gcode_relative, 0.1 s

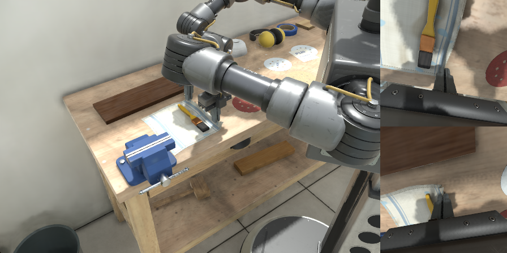R 576 -168 35, 4 5 -100, -57 -82 -6, 2. L 435 -71 33, -3 -5 -100, -57 -82 6, 2. Base. Camera 188 746 732, 30 -70 -65, -93 -35 -5

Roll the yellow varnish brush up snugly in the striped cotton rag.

T1 G91 G1 X4.5 Y7.2 Z5.6 A1.2 B-0.7 C0.0 S0.8
T2 G91 G1 X5.4 Y8.0 Z3.8 A-1.2 B0.8 C0.0 S1.2
